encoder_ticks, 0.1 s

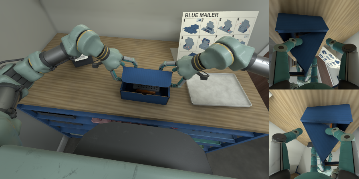R joints 78 47 -81 120 -128 72 95, 503 -102 998, 33 46 -82, -77 63 4, 74, tips 0 -45 147, 39 22 146, -40 22 147. L joints 62 43 -59 118 -135 88 78, 507 101 998, 31 -48 -82, 80 59 -4, 75, tips 0 45 147, 39 -23 147, -41 -22 147. Torso joints 406. Base. Head 7 55. Camera 98 9 1430, 57 7 -82, 13 -99 0
2935,2588,1124,3414,586,2862,3124,74,0,-45,147,39,22,146,-40,22,147,2756,2540,1376,3391,510,3052,2940,75,0,45,147,39,-23,147,-41,-22,147,406,0,0,2048,2131,2673

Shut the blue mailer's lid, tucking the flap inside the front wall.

2906,2608,1127,3445,550,2824,3132,73,0,-44,147,37,24,146,-38,22,146,2722,2557,1385,3420,494,3010,2937,74,0,46,146,38,-24,146,-39,-23,147,406,0,0,2048,2133,2672
